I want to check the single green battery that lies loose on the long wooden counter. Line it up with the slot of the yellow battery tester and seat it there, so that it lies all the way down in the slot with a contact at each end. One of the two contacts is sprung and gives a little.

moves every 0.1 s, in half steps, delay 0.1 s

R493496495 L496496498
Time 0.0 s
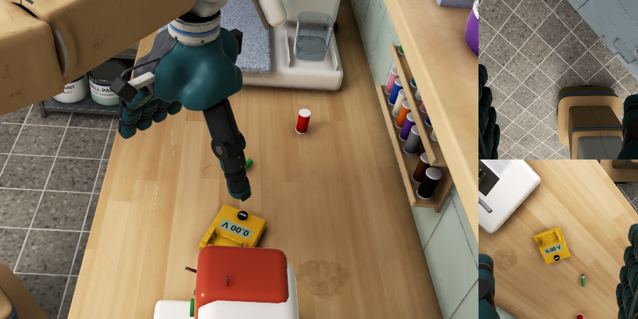C544 R491622384500600500430500571156t500404681i543593684m514593684r486593684l457593684e438554318 L399678572500600500571500429157t500597680i543407683m514407683r486407683l457407683e334611519

R496498498502496499500t500506500i500494500m500494500r500494500l500494500
R499500503503490498500t500511500i500489500m500489500r500489500l500489500
R502504508505482497500t500511500i500489500m500489500r500489500l500489500
R507510512507474496500t500510499i500489500m500489500r500489500l500489500
R512514516509468495500t500509499i500489500m500489500r500489500l500489500
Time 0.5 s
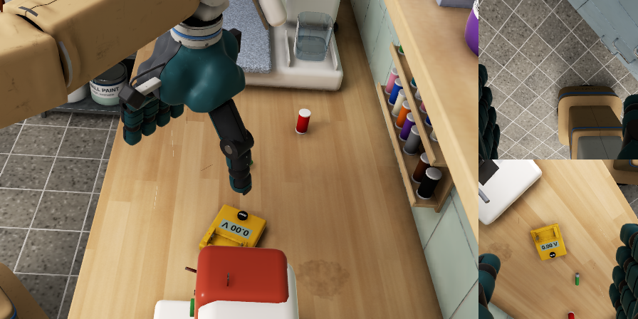C544 R492624386501600503422499563142t500414681i543582684m514582684r486582684l457582684e439557318 L399678572500600500571500429157t500597680i543407683m514407683r486407683l457407683e334611519

R514516520509466495500t500510499i500489499m500489499r500489499l500489499
R514516520508464493500t500510499i500490499m500490499r500490499l500490499
R515516521507464491500t500510500i500489500m500489500r500489500l500489500
R515516521507466491500t500511500i500488500m500488500r500488500l500488500
R514516524507466491500t500511500i500488500m500488500r500488500l500488500
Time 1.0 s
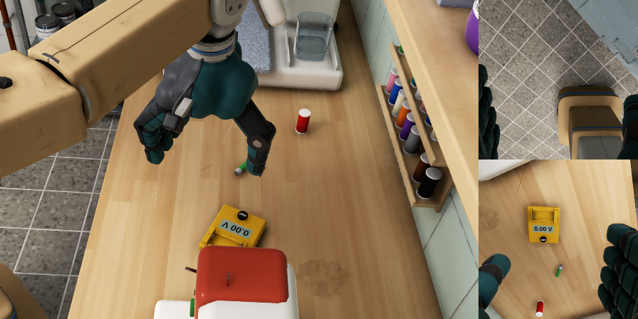C544 R498630393504599511405500530109t500429681i543563684m514563684r486563684l457563684e441572322 L399678572500600500571500429157t500597680i543407683m514407683r486407683l457407683e334611519

R514514524507466491500t500511500i500488500m500488500r500488500l500488500
R515514526507464491500t500511500i500488500m500488500r500488500l500488500
R513516527504464491500t500511500i500488500m500488500r500488500l500488500
R513516527504466491500t500511500i500488500m500488500r500488500l500488500
R513516527503466489500t500511500i500488500m500488500r500488500l500488500
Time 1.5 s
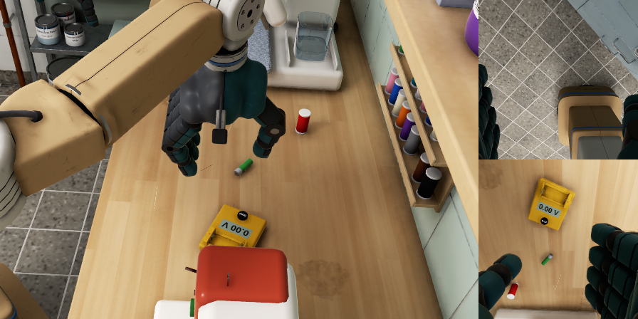C544 R503635400505598517400505499079t500442681i543547684m514547684r486547684l457547684e442581327 L399678572500600500571500429157t500597680i543407683m514407683r486407683l457407683e334611519

R513516527503466489500t500511500i500488500m500488500r500488500l500488500
R512516528503464489500t500512500i500488500m500488500r500488500l500488500
R512514528503464489500t500512500i500488500m500488500r500488500l500488500
R512514528501466490500t500512500i500489500m500489500r500489500l500489500
R512514528501466490500t500512500i500495500m500495500r500495500l500495500
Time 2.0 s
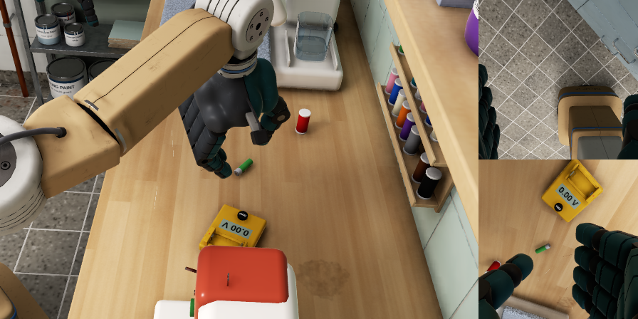C544 R508640408507597522407515466047t500456681i543529684m514529684r486529684l457529684e444591334 L399678572500600500571500429157t500597680i543407683m514407683r486407683l457407683e334611519

R512516528500466488500t500513500i500496500m500496500r500496500l500496500
R512516528500466488500t500513500
R510514529498464489500t500507498i500495499m500495499r500495499l500495499 L495496499
R507514528498464489500t500503500i500499500m500499500r500499500l500499500
R507514528498466489500t500504499i500499500m500499500r500499500l500499500
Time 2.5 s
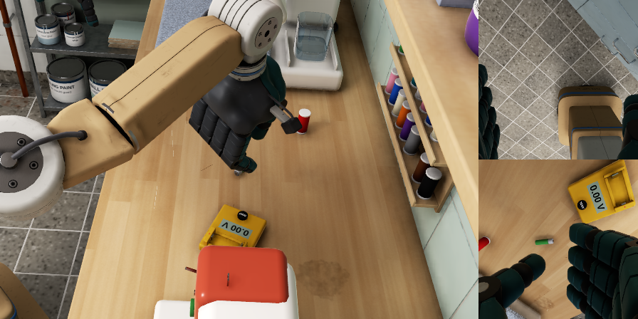C544 R512645416508597524426522437026t500471680i543522683m514522683r486522683l457522683e445599344 L399678572500600500571500429157t500597680i543407683m514407683r486407683l457407683e334611519

R507516528497466490500t500512497i500496499m500496499r500496499l500496499
R506516526497464490500t500502500i500501500m500501500r500501500l500501500
R506514526497464490500
R504514527495466491500
R503514526495466491500t500498501
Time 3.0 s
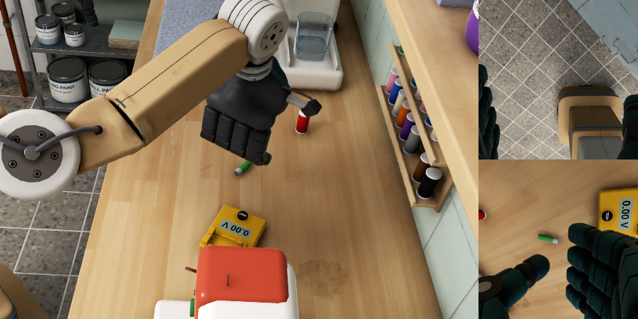C544 R515651424508597524454525415022t500475680i543522683m514522683r486522683l457522683e446605355 L399678572500600500571500429157t500597680i543407683m514407683r486407683l457407683e334611519

R503514526495466491500
R502512524495466491500
R500512523493464492500
R499514522493464492500
R499512522493466492500
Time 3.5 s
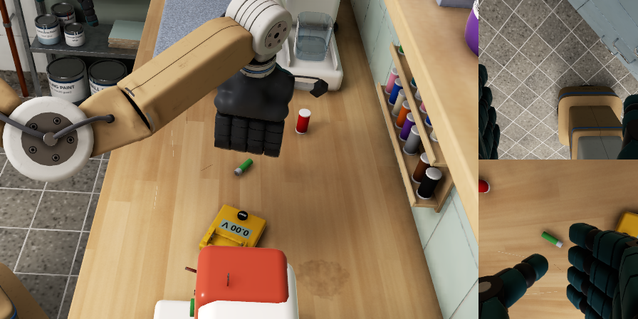C544 R516656431507598521487521403024t500474680i543523683m514523683r486523683l457523683e446608366 L399678572500600500571500429157t500597680i543407683m514407683r486407683l457407683e334611519

R500512521491466493500
R499512522493464495500
R498512520493464495500
R496510516493464495500
R496510516493464495500
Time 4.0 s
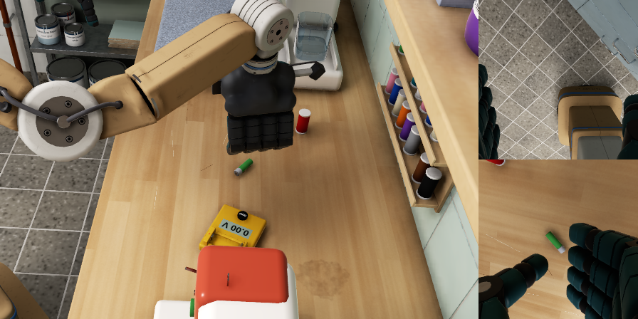C544 R517660437505599516522514403024t500474680i543523683m514523683r486523683l457523683e446609376 L399678572500600500571500429157t500597680i543407683m514407683r486407683l457407683e334611519

R495510515491466496500
R495510515492466498500
R494508513492466498500
R493508511490464499500
R492508510490464499500
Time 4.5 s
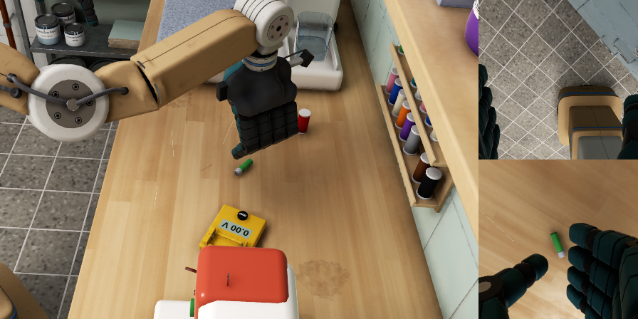C544 R517664441503600509554506416024t500474680i543523683m514523683r486523683l457523683e446608385 L399678572500600500571500429157t500597680i543407683m514407683r486407683l457407683e334612519

R492506510491466501500
R492504507491470501500
R493502504493474500500
R492502502496480500500
R493500500496488500500
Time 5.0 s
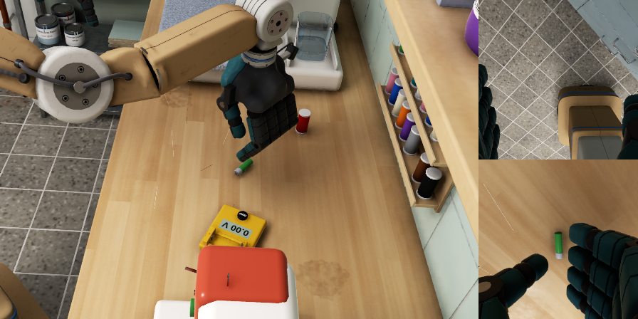C544 R516667443500600502576501435024t500474680i543523683m514523683r486523683l457523683e446607393 L399678572500600500571500429157t500597680i543407683m514407683r486407683l457407683e334612519

R495496499497494499500
hold
hold
R496498498
R494512494
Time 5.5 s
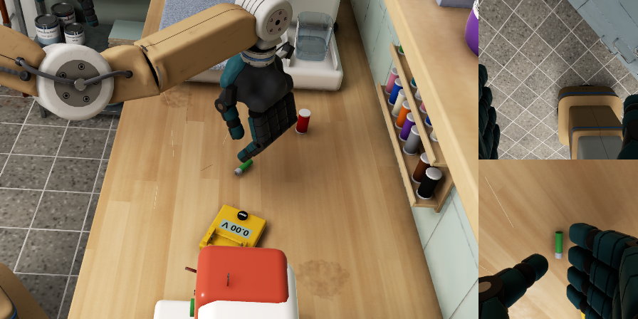C544 R516667443500600500579500438024t500474680i543523683m514523683r486523683l457523683e446607394 L399678572500600500571500429157t500597680i543407683m514407683r486407683l457407683e334612519

R495528491
R495544491
R493552492500500500500
R493542495
R494526497
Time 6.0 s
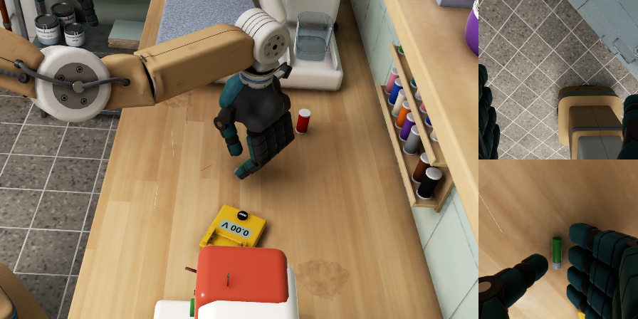C544 R516680441500600500579500438024t500474680i543523683m514523683r486523683l457523683e445608395 L399678572500600500571500429157t500597680i543407683m514407683r486407683l457407683e334612519

R495516499
R495514499
R495508499
R493502500
R493500500500500500500
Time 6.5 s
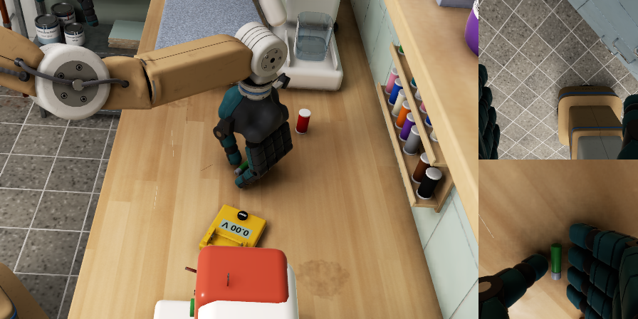C544 R516684441500600500579500438024t500474680i543523683m514523683r486523683l457523683e444609397 L399678572500600500571500429157t500597680i543407683m514407683r486407683l457407683e334612519

hold
R494500497
hold
Rt500502500i500498500m500498500r500498500l500498500
R494498497t500504500i500496500m500495500r500495500l500495500
R494496497i500495500
Rt500504500i500495500m500495500r500495500l500495500
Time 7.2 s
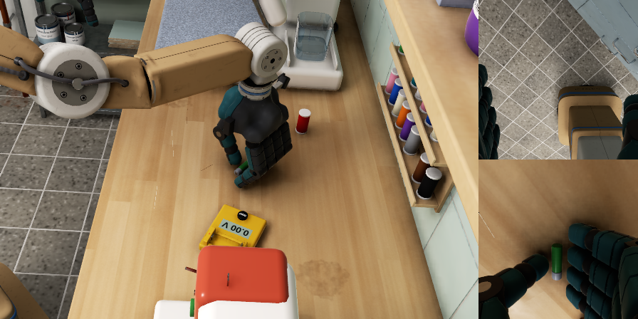C544 R516684441500600500579501439021t500475680i543521683m514521683r486521683l457521683e444608397 L399678572500600500571500429157t500597680i543407683m514407683r486407683l457407683e334611519

Rt500505500i500496500m500495500r500495500l500495500
Ri500496500m500496500r500496500l500496500
Rt500504500i500495500m500495500r500495500l500495500
Rt500505500i500496500m500496500r500496500l500496500
Ri500495500m500495500r500495500l500495500
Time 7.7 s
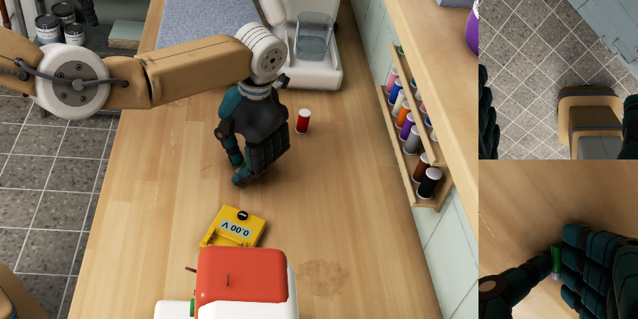C544 R516684441500600500579500439009t500480680i543514683m514514683r486514683l457514683e444608396 L399678572500600500571500429157t500597680i543407683m514407683r486407683l457407683e334611519

R494496497t500499500i500495500m500501500r500501500l500495500
Rt500501500i500498500m500499500r500499500l500498500
Rt500504498i500499499l500499499
hold
hold
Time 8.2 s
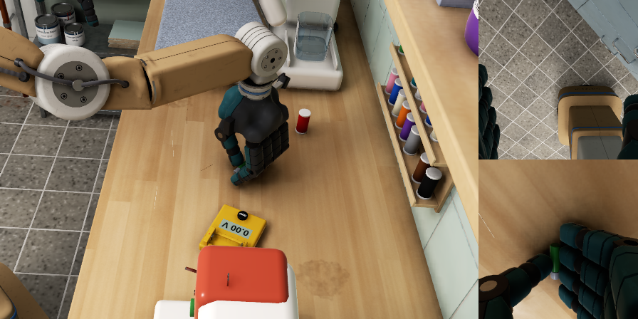C544 R516684441500600500579500439007t500480680i543512684m514512684r486512684l457512684e444609396 L399678572500600500571500429157t500597680i543407683m514407683r486407683l457407683e334611519

R484496500500498500500
R473496502500494500500
R458496504500488500500
R446496504500484500500
R441496502500482500500
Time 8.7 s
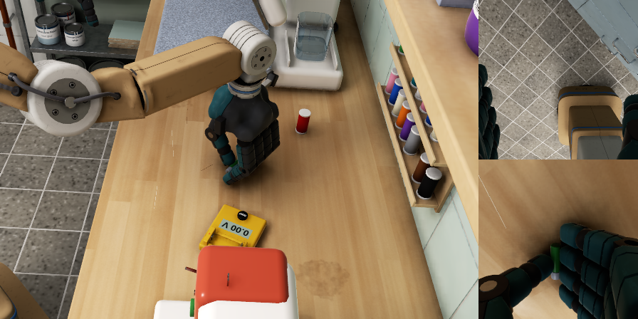C544 R510684442500600500583500444006t500481680i543512684m514513684r486513684l457512684e442613393 L399678572500600500571500429157t500597680i543407683m514407683r486407683l457407683e334612519

R439496499501482502500
R438496492501480502500
R440496489501480502500
R440496484499480503500
R442496480499482503500
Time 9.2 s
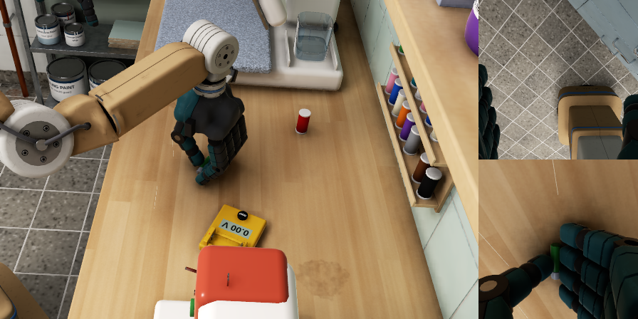C544 R493684440501600500592500461006t500481680i543512684m514512684r486512684l457512684e431626382 L399678572500600500571500429157t500597680i543407683m514407683r486407683l457407683e334611519

R444498475499482503500
R446498471499482503500
R449496468501482502500t500502500m500498499r500498499
R449496465500482500500
R452498461498482501500
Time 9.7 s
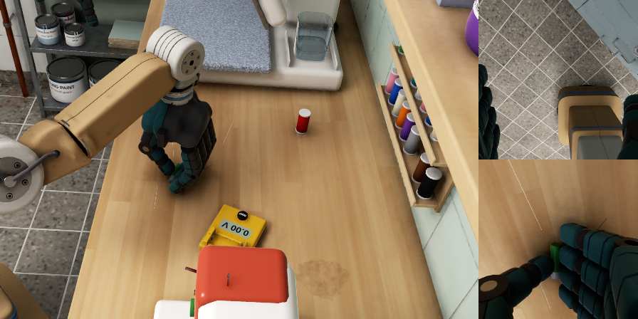C544 R480684433501600501597500476005t500482680i543512683m514512683r486512683l457512683e424632373 L399678572500600500571500429157t500597680i543407683m514407683r486407683l457407683e334611519

R453498460499484503500
R457498458499484503500
R458498455499484503500
R459498454498486501500
R459498454500486500500
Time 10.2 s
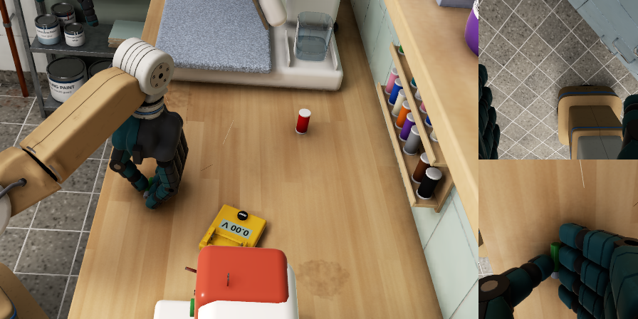C544 R468684422500600500600500491004t500482680i543512683m514512683r486512683l457512683e416635360 L399678572500600500571500429157t500597680i543407683m514407683r486407683l457407683e334611519

R463498452501488502500
R465498451499492503500
R470496457498496501500
R475496466
R483498475
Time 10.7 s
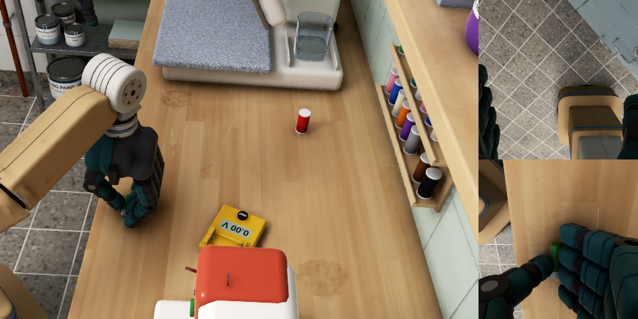C544 R459684409500600500600500499004t500482680i543512683m514512683r486512683l457512683e409633343 L399678572500600500571500429157t500597680i543407683m514407683r486407683l457407683e335611519

R489498485
R493496492
hold
R497498499
hold
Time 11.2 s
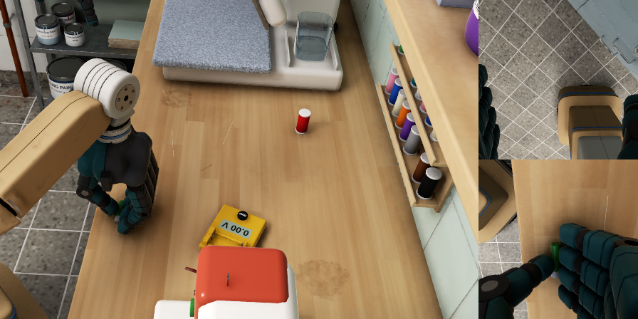C544 R458684407500600500600500499004t500482680i543512683m514512683r486512683l457512683e409632341 L399678572500600500571500429157t500597680i543407683m514407683r486407683l457407683e335611519

R496498498
R491498489t500503499i500499500l500499500
R484496477
R478496466
R473498462m500498499r500498499
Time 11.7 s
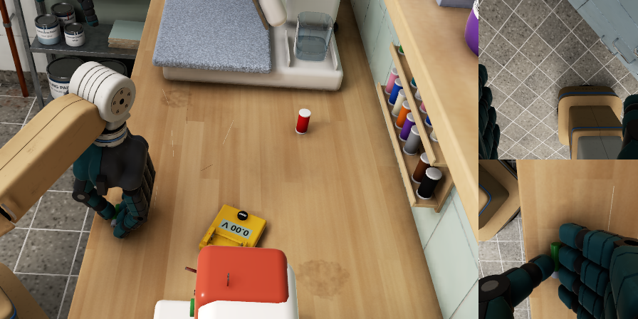C544 R456684404500600500600500499004t500482680i543511683m514511683r486511683l457511683e408631338 L399678572500600500571500429157t500597680i543407683m514407683r486407683l457407683e335611519

R474498460
R474496460
R476496463
R479498468
R484498477
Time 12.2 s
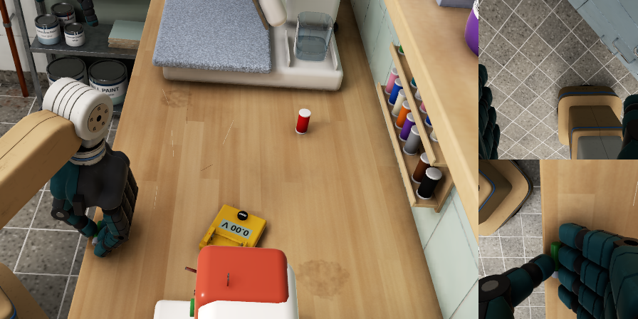C544 R450684393500600500600500499003t500483680i543511683m514511683r486511683l457511683e404625324 L399678572500600500571500429157t500597680i543407683m514407683r486407683l457407683e335611519

R488498484
R493498492t500501500m500499500r500499500
Rt500499500i500501500m500501500r500501500l500501500
Rt500498500i500502500m500502500r500502500l500502500
Rt500497500i500503500m500503500r500503500l500503500
Rt500497500i500503500m500503500r500503500l500503500
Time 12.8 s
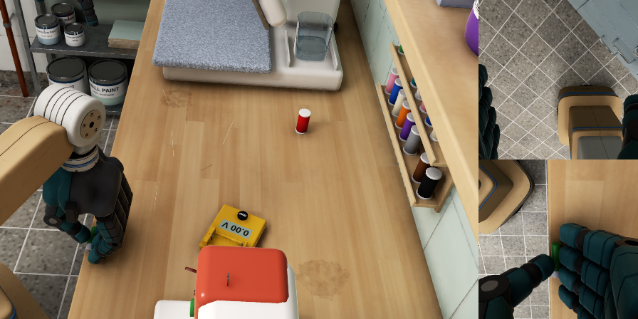C544 R448684391500600500600500499005t500482680i543512683m514512683r486512683l457512683e403622320 L399678572500600500571500429157t500597680i543407683m514407683r486407683l457407683e335611519

R497496499t500497500
hold
R496496500t500499500i500503500m500503500r500503500l500503500
R493498500499500491500
R490500499500500484500
R490502499500500477500
